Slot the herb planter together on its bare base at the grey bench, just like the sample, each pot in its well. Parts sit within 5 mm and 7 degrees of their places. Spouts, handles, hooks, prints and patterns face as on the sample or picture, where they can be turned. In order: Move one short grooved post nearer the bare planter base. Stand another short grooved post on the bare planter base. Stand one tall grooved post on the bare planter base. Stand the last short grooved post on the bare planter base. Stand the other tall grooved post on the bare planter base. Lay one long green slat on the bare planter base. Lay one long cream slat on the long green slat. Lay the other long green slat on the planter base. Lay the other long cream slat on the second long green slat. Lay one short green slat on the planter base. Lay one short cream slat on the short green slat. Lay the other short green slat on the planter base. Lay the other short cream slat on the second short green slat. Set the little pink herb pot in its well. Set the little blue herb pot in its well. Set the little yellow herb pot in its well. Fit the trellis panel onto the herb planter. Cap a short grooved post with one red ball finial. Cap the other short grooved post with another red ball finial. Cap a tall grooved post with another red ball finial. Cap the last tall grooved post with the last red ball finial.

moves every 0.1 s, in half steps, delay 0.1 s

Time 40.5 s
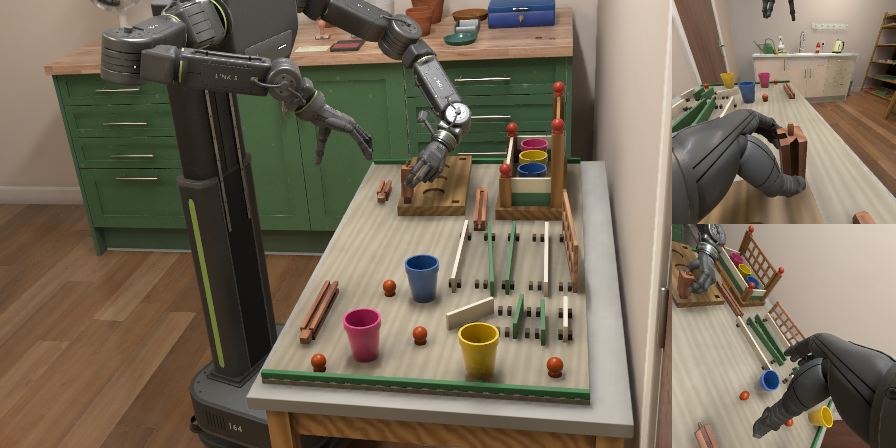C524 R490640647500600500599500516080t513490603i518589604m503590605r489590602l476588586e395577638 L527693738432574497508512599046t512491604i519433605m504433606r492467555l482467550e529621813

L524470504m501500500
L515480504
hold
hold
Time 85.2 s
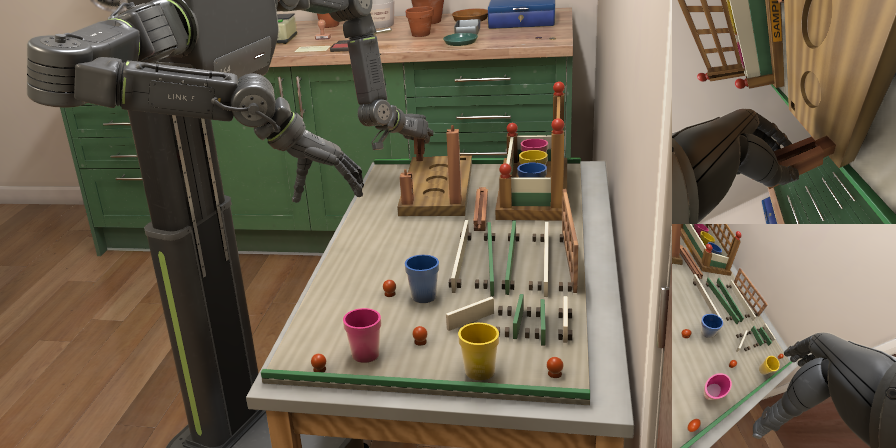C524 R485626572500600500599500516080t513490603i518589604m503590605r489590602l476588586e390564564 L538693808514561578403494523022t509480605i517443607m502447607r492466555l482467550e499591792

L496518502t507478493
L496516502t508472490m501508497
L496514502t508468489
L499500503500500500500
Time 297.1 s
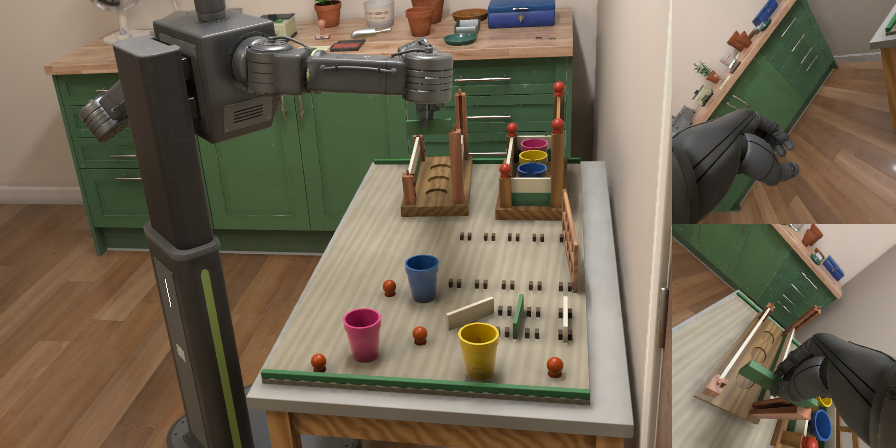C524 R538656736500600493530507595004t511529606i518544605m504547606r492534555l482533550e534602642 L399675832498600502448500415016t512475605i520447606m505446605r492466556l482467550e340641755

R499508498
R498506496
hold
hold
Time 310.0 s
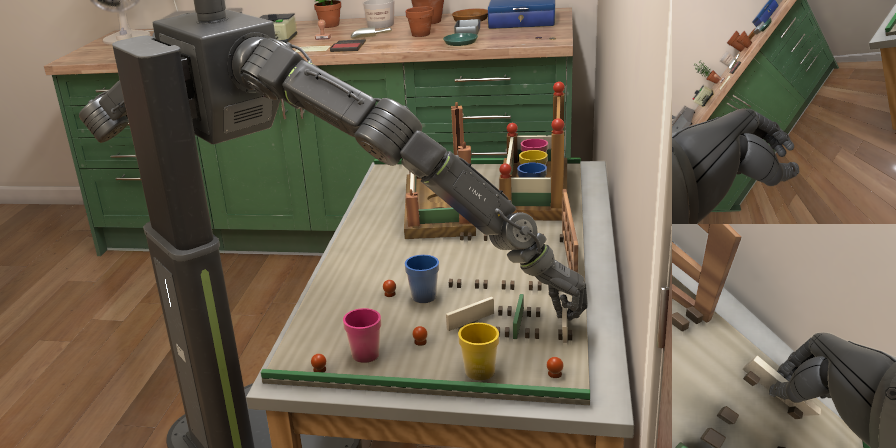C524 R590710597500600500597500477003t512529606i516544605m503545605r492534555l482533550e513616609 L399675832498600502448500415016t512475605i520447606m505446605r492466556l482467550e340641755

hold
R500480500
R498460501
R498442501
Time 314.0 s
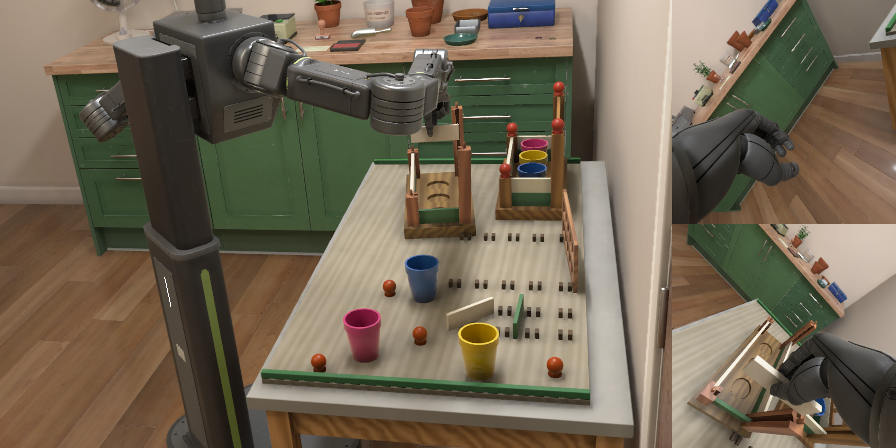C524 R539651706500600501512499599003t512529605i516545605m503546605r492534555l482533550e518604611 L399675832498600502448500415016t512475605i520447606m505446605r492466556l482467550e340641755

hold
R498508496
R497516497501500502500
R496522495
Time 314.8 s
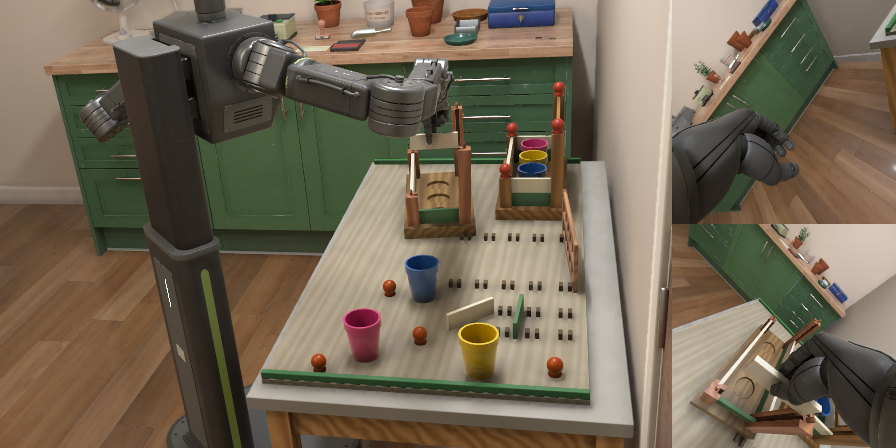C524 R538656705499600502512498599003t512529605i516545605m503546605r492534555l482533550e517605611 L399675832498600502448500415016t512475605i520447606m505446605r492466556l482467550e340641755

R501508497
R500506500502498499500
R501506502
R500508500
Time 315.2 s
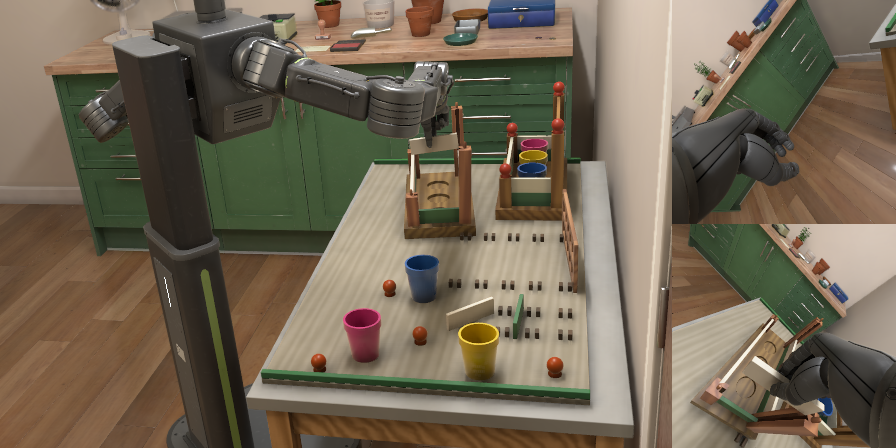C524 R538657705499600502511498599003t512529605i516545605m503546605r492534555l482533550e517606611 L399675832498600502448500415016t512475605i520447606m505446605r492466556l482467550e340641755

R502510499t500503499i502499499m501500501
Rt500504499i503501500m501500502
Rt500506498i504502499
R499500498t500508498i502500499m501498501
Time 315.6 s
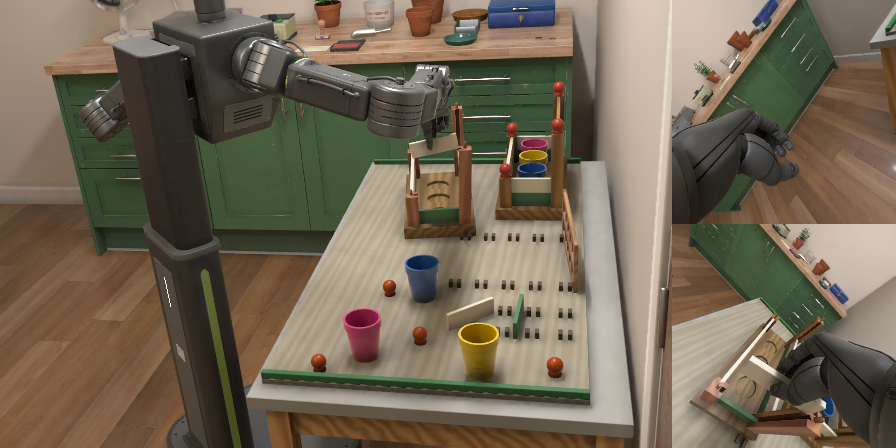C524 R538659705499600502511498599005t513529605i520547606m504547607r492534555l482533550e517606611 L399675832498600502448500415016t512475605i520447606m505446605r492466556l482467550e340641755

Rt500509497i500496497m500496498
Ri497491496m500494496
hold
Rt499501500i497495500
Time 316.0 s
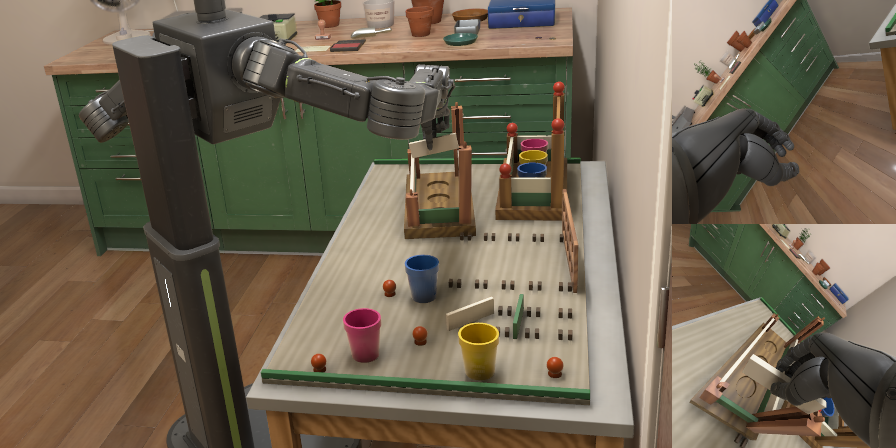C524 R538659705499600502511498599004t512530605i519546604m504546606r492534555l482533550e517606611 L399675832498600502448500415016t512475605i520447606m505446605r492466556l482467550e340641755

Ri497491499
R497500499t500505499
Rt501509498i499490497
Rt503513497i500492496
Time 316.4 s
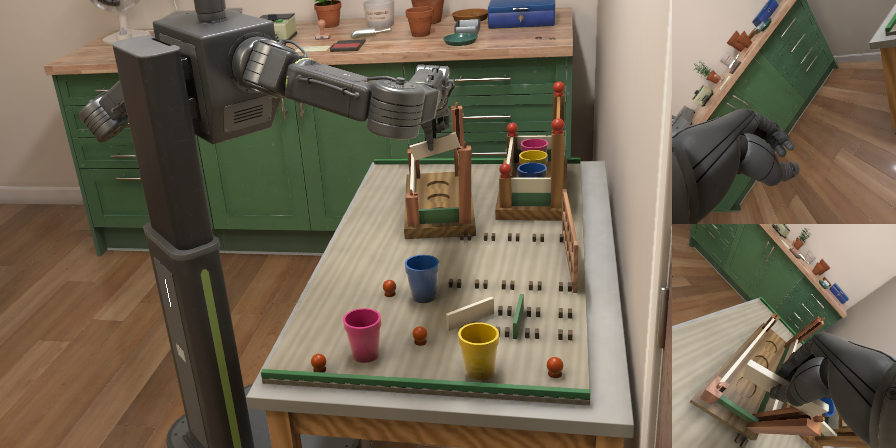C524 R538659705499600502511498599004t510526605i516543605m504544605r492534555l482533550e517606611 L399675832498600502448500415016t512475605i520447606m505446605r492466556l482467550e340641755

Rt504517495i501498499
hold
hold
R500492500496500515500t501502499i501498498
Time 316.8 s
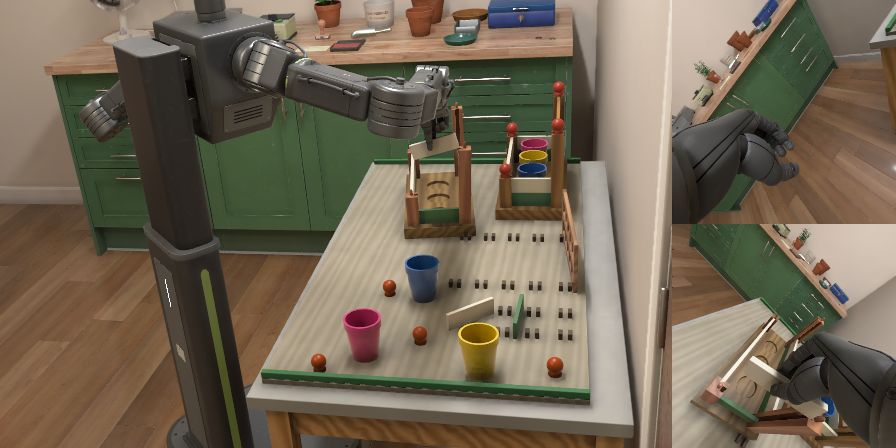C524 R538659705499600502511498599003t512530605i517546606m504546605r492534555l482533550e517606611 L399675832498600502448500415016t512475605i520447606m505446605r492466556l482467550e340641755

R503484501492500530500t500503499i502500499
R504480505490498540500t500504498i502500499
R503480505492496539500t501507497i501496497
R500490504496498529500t501509496i499493496
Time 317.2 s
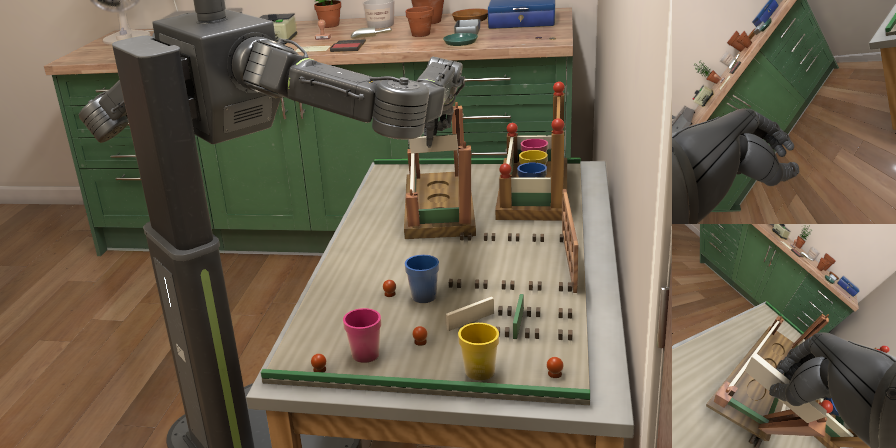C524 R538656706482598498510504599005t513528605i519547605m504545605r492534555l482533550e519607613 L399675832498600502448500415016t512475605i520447606m505446605r492466556l482467550e340641755

R498500501t501511497i498490496
R499506498
R498508496
R499506498
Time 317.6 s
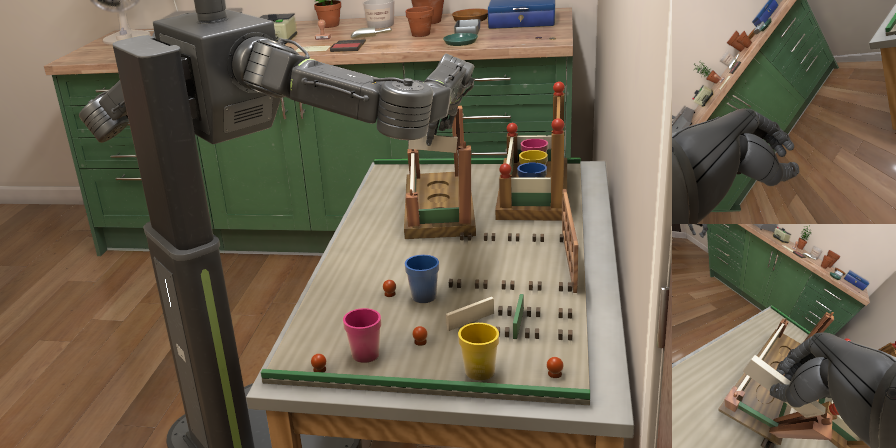C524 R538657706473596497509506599004t512528605i518544604m504545605r492534555l482533550e521608616 L399675832498600502448500415016t512475605i520447606m505446605r492466556l482467550e340641755

R499506503t501505500i499499501
R499508503t501507499i499498501
R500510500t502510498i499497500
Rt502512496i499494498
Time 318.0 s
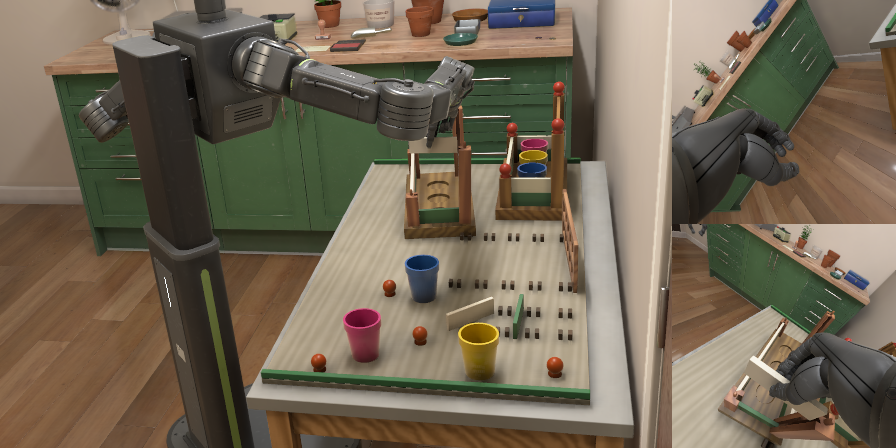C524 R538658706473596497509506599004t512528605i517546606m504545605r492534555l482533550e521609616 L399675832498600502448500415016t512475605i520447606m505446605r492466556l482467550e340641755

Rt503514495i499493496
Rt503515494i500495497
hold
hold
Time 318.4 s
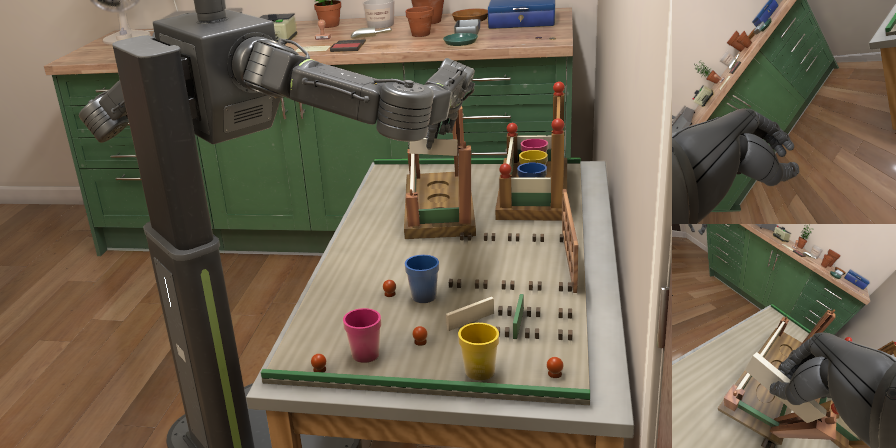C524 R538659706473596497509506599003t514530605i517547605m504545605r492534555l482533550e521609616 L399675832498600502448500415016t512475605i520447606m505446605r492466556l482467550e340641755

R498518496504494498500
R498538496506490495500
R500560496510486493500
R500572496513484494500
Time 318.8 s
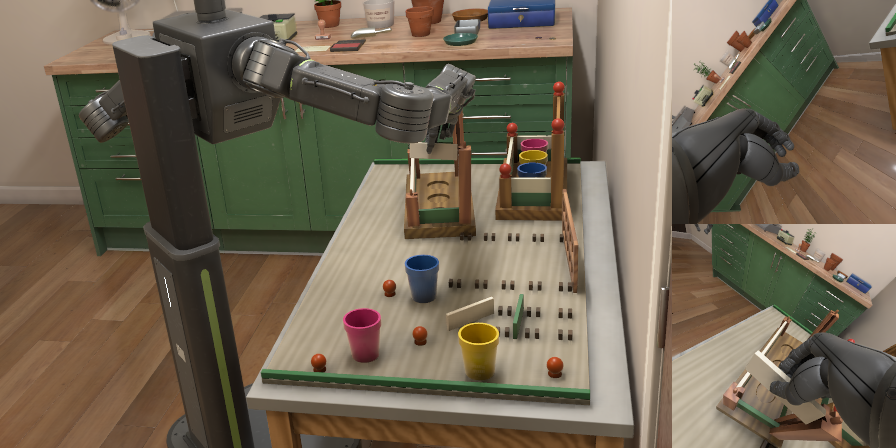C524 R538664706475597498504503600003t514531604i517548606m504546605r492534555l482533550e520611616 L399675832498600502448500415016t512475605i520447606m505446605r492466556l482467550e340641755

R500578496513482494500
R502578495512482492500
R500570496512484492500e500522509
R500558496510488493500
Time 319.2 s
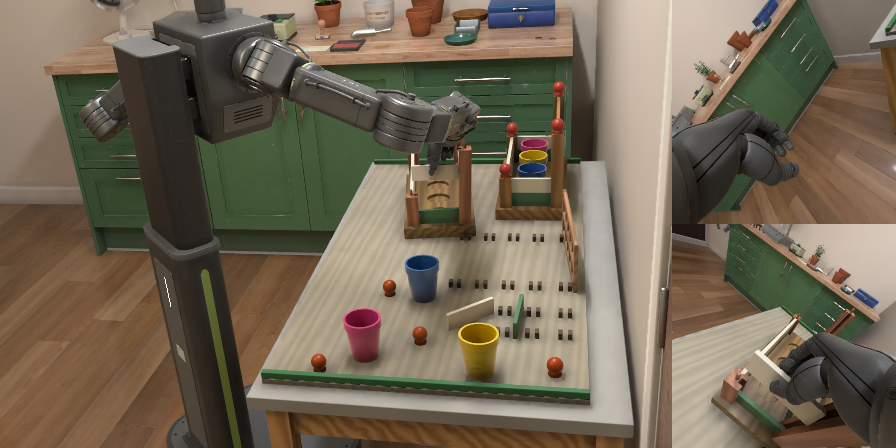C524 R539678705479598503493495600003t515532604i517549606m504546605r492534555l482533550e520616618 L399675832498600502448500415016t512475605i520447606m505446605r492466556l482467550e340641755

R503540497
R501524497
R501514497502498499500
R501506497
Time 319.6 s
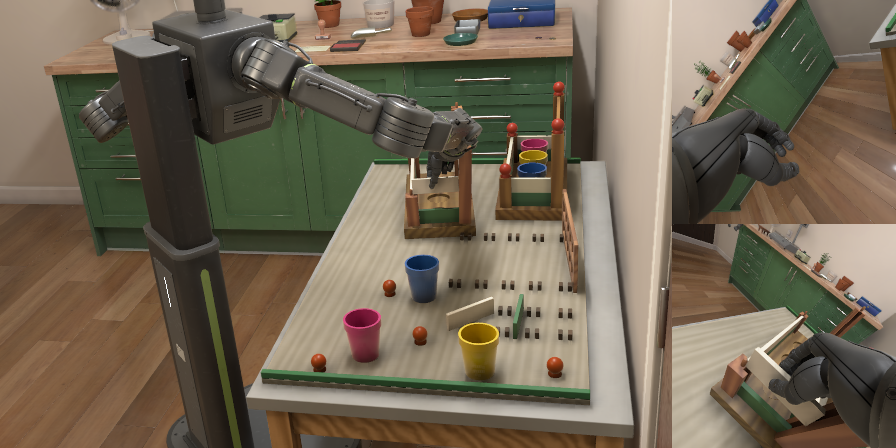C524 R539683705480598505490492599002t517532604i517549606m504546605r492534555l482533550e520618619 L399675832498600502448500415016t512475605i520447606m505446605r492466556l482467550e340641755

R502504499500500500500
R501504502500504500500
R502504499500502500500
R501506497500498500500
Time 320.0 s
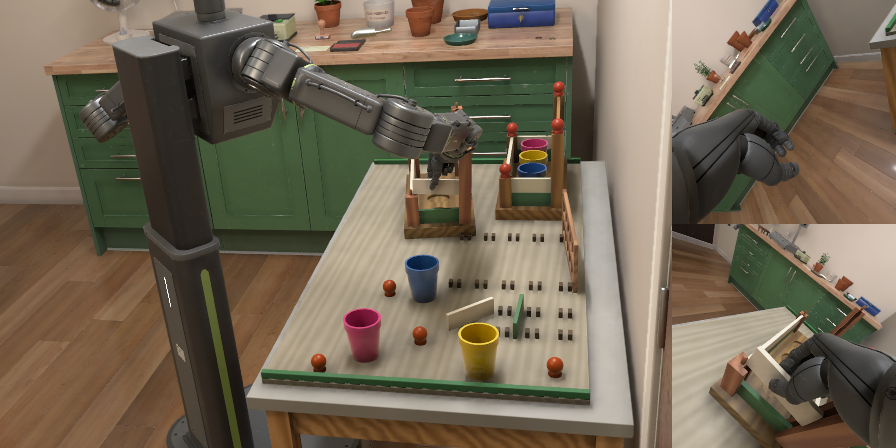C524 R539684705481598506491492599002t517533604i517549606m504546605r492534555l482533550e520618619 L399675832498600502448500415016t512475605i520447606m505446605r492466556l482467550e340641755

R501508497
R499510498498500501500
Rt495497501
Rt493495502
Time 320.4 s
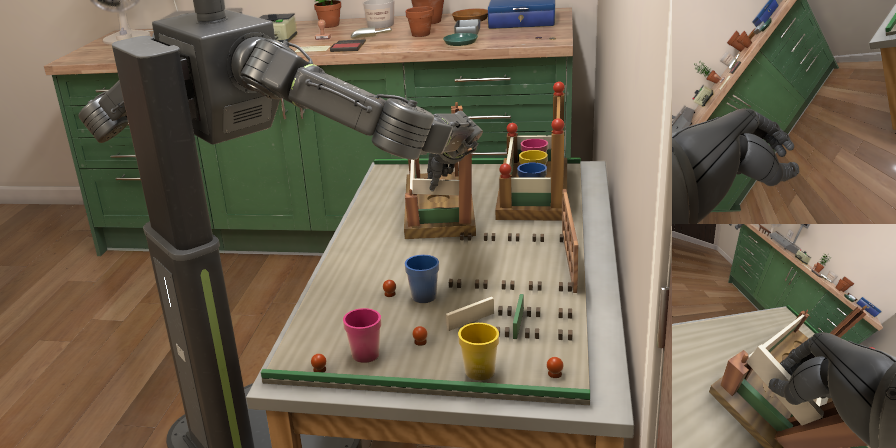C524 R539685705481598506490492599002t517533603i517549606m504546605r492534555l482533550e520619619 L399675832498600502448500415016t512475605i520447606m505446605r492466556l482467550e340641755

Rt492493502
Rt493497501i500494498
Rt496503500
Rt499510498i500496499
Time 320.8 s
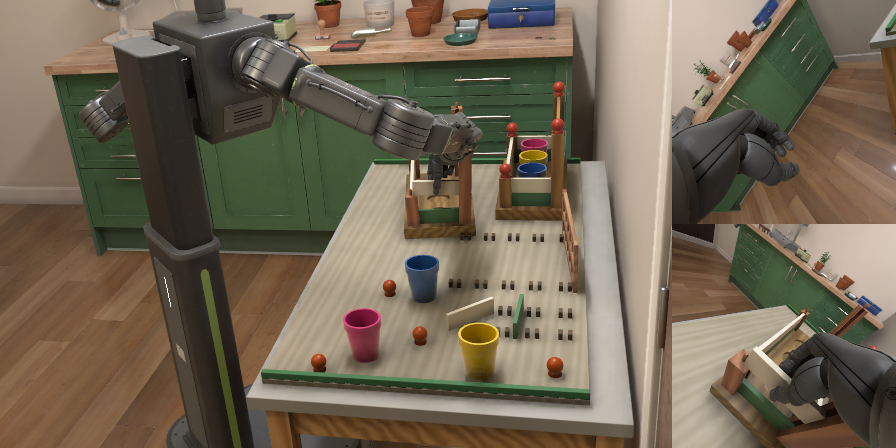C524 R539686705481598505490493599006t508525606i517545604m504543604r492534555l482533550e520619619 L399675832498600502448500415016t512475605i520447606m505446605r492466556l482467550e340641755

hold
Rt502508497
Rt503511494
Rt504514492i500495498
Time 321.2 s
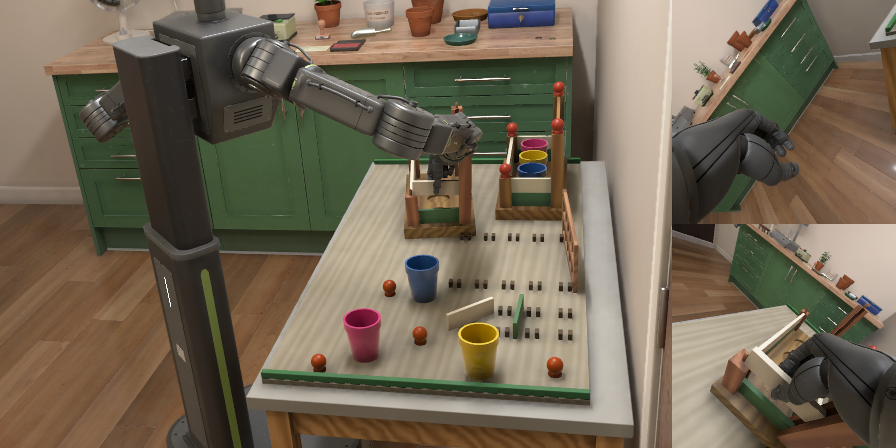C524 R539686705481598505490493599005t509527605i517545605m504543604r492534555l482533550e520619619 L399675832498600502448500415016t512475605i520447606m505446605r492466556l482467550e340641755

Rt504517490
Rt505519491
Rt504518493
hold
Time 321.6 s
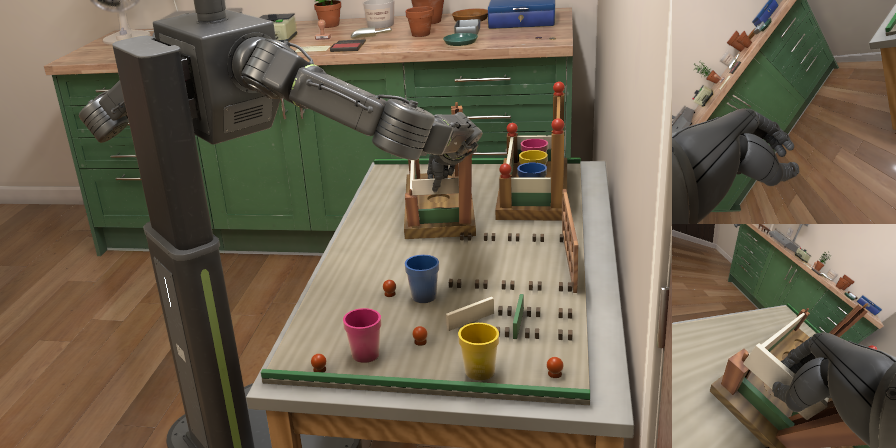C524 R539686705481598505490493599003t512532601i518548606m504546605r492534555l482533550e520619619 L399675832498600502448500415016t512475605i520447606m505446605r492466556l482467550e340641755

hold
R497500499501498497500
R496498500500498491500
R496500500500496485500
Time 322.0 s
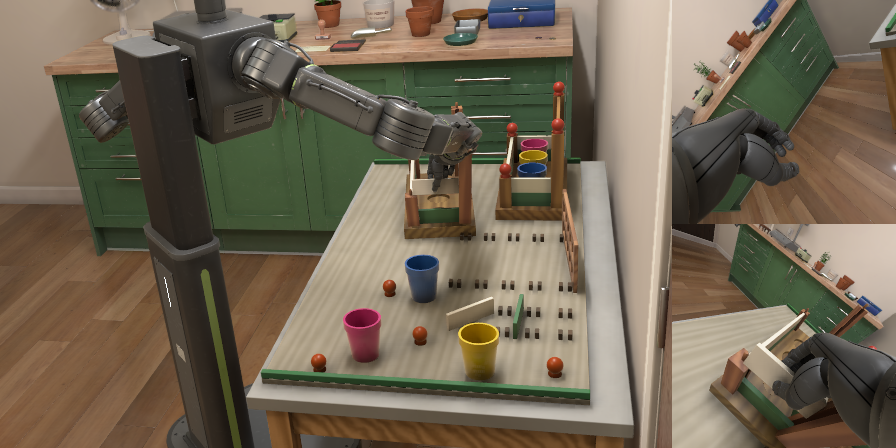C524 R539686705482598505490493599003t513533602i518549606m504547606r492534555l482533550e520619619 L399675832498600502448500415016t512475605i520447606m505446605r492466556l482467550e340641755

R495498498501496482500
R495500498500496480500
R493498499500496480500
R494498501501496482500
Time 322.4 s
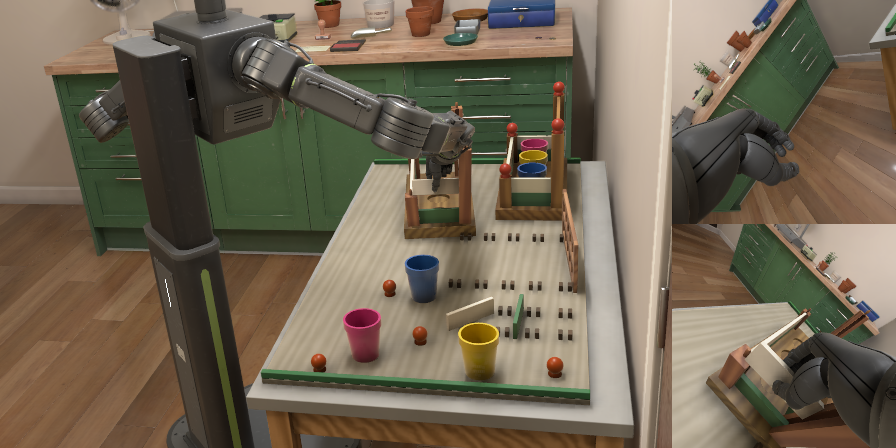C524 R539686705493600505487494599002t513533602i518549606m504547606r492534555l482533550e519618617 L399675832498600502448500415016t512475605i520447606m505446605r492466556l482467550e340641755

R496498500500496487500
hold
hold
hold
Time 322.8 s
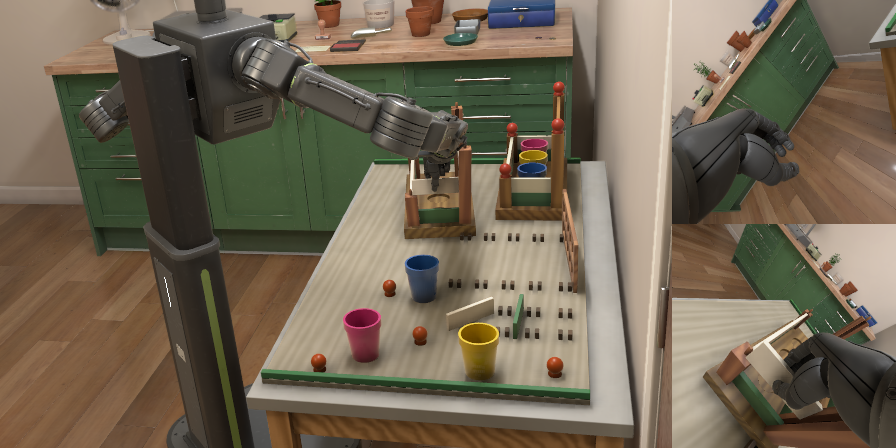C524 R539686705500600505485495599002t513533602i518549606m504547606r492534555l482533550e519617616 L399675832498600502448500415016t512475605i520447606m505446605r492466556l482467550e340641755

R497498499504502498500
R497496497508502498500
R497496495514504498500
R497496493517504499500
R497498493519506498500
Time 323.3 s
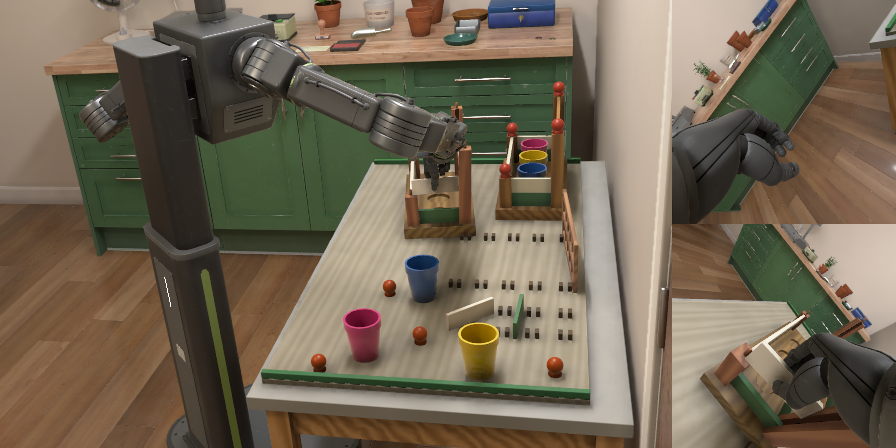C524 R539685705501600509486491599002t513533602i518549606m504547606r492534555l482533550e518616615 L399675832498600502448500415016t512475605i520447606m505446605r492466556l482467550e340641755

R497498495521506497500
R497498495521506497500
R499498494518506496500
R500498496514504496500
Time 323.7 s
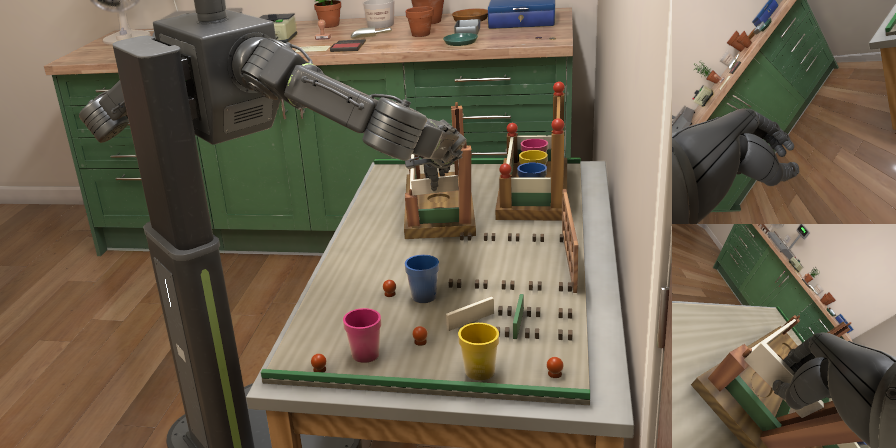C524 R539685704503597522489478597002t513533602i518549606m504547606r492534555l482533550e515616611 L399675832498600502448500415016t512475605i520447606m505446605r492466556l482467550e340641755

hold
R499500498
hold
hold
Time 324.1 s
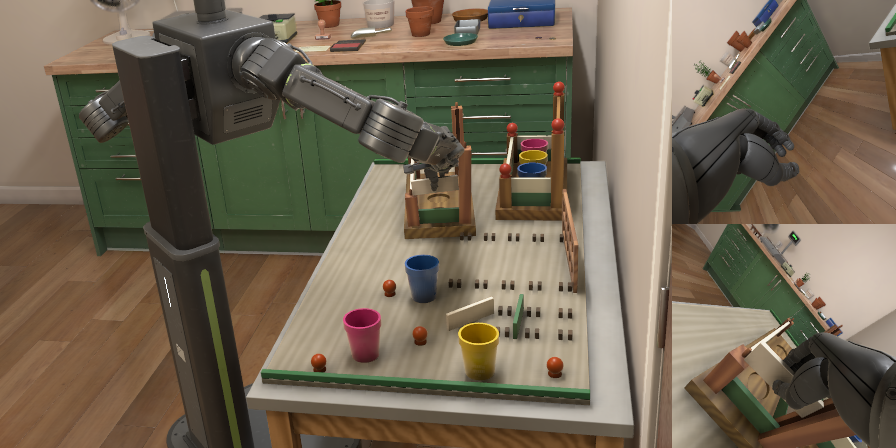C524 R539685704505596526490474596002t513533602i518549606m504548606r492534555l482533550e514616610 L399675832498600502448500415016t512475605i520447606m505446605r492466556l482467550e340641755

hold
R499498498501502502500
R499496498501504502500
R499496498501506502500
R497496499503506501500
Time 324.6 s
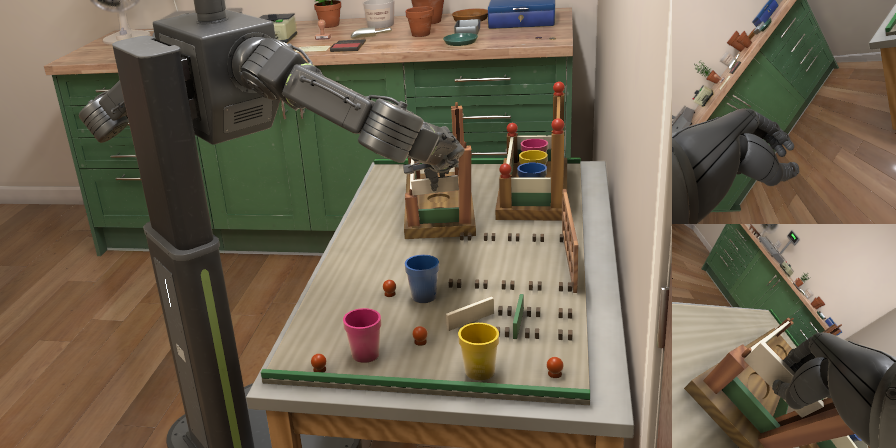C524 R539684704504596527492474596002t513533602i518549606m504548606r492534555l482533550e514615610 L399675832498600502448500415016t512475605i520447606m505446605r492466556l482467550e340641755

R500496500
hold
hold
hold
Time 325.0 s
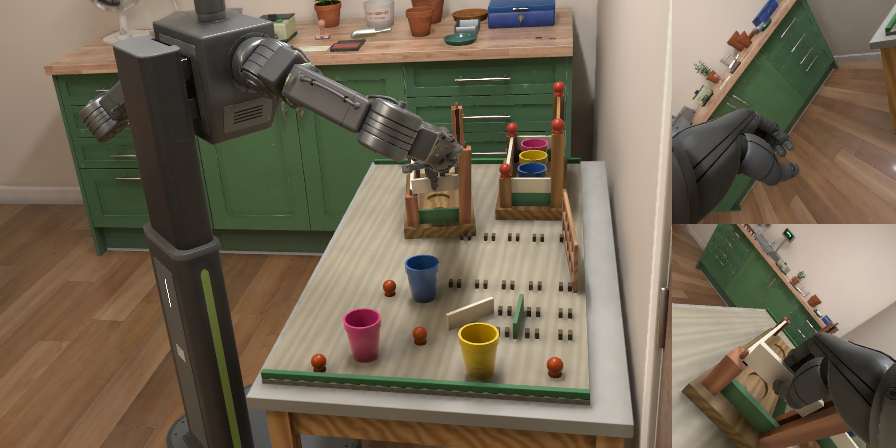C524 R539684704505596528494473596002t513533602i518549606m504548606r492534555l482533550e513615609 L399675832498600502448500415016t512475605i520447606m505446605r492466556l482467550e340641755

R500500500
R500500500500498500500
R502500499500500500500
hold
hold
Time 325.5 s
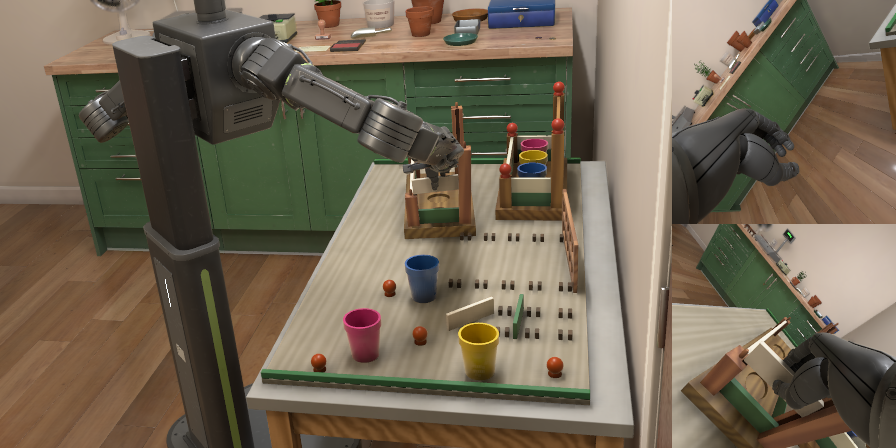C524 R539684704504596528494473596002t513533602i518549606m504548606r492534555l482533550e513615610 L399675832498600502448500415016t512475605i520447606m505446605r492466556l482467550e340641755

R502498499
hold
hold
hold
